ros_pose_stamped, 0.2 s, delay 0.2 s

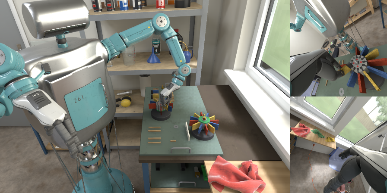R 390 -267 1218, 0 0 -100, 100 0 0, 96, tips 15 -12 123, 21 106 124, 4 106 125. L 314 378 925, -2 -3 -100, 38 92 -3, 0, tips 16 -40 124, 17 -56 125, 7 -45 62. Base. Camera 770 -412 1541, -52 68 -52, 81 58 -6
right_pose: {position: {x: 0.3902, y: -0.2667, z: 1.2184}, orientation: {x: -0.707, y: -0.707, z: 0.000, w: 0.000}}
right_gripper: {position: 0.0960}
right_thumb: {thumb_x: 0.0150, thumb_y: -0.0120, thumb_z: 0.1231}
right_index: {index_x: 0.0212, index_y: 0.1056, index_z: 0.1243}
right_middle: {middle_x: 0.0040, middle_y: 0.1063, middle_z: 0.1253}
left_pose: {position: {x: 0.3138, y: 0.3777, z: 0.9248}, orientation: {x: -0.194, y: -0.981, z: 0.016, w: 0.005}}
left_gripper: {position: 0.0000}
left_thumb: {thumb_x: 0.0157, thumb_y: -0.0396, thumb_z: 0.1238}
left_index: {index_x: 0.0168, index_y: -0.0558, index_z: 0.1247}
left_middle: {middle_x: 0.0068, middle_y: -0.0447, middle_z: 0.0625}
base: {forward: 0.0000, left: 0.0000, turn_left: 0.000}

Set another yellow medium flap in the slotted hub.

right_pose: {position: {x: 0.3904, y: -0.2666, z: 1.2182}, orientation: {x: -0.707, y: -0.707, z: 0.000, w: 0.000}}
left_pose: {position: {x: 0.3137, y: 0.3776, z: 0.9024}, orientation: {x: -0.199, y: -0.980, z: 0.017, w: 0.001}}
left_gripper: {position: 0.0006}
left_thumb: {thumb_x: 0.0170, thumb_y: -0.0471, thumb_z: 0.1213}
left_index: {index_x: 0.0173, index_y: -0.0487, index_z: 0.1222}
left_middle: {middle_x: 0.0068, middle_y: -0.0447, middle_z: 0.0624}
base: {forward: 0.0001, left: 0.0001, turn_left: 0.000}
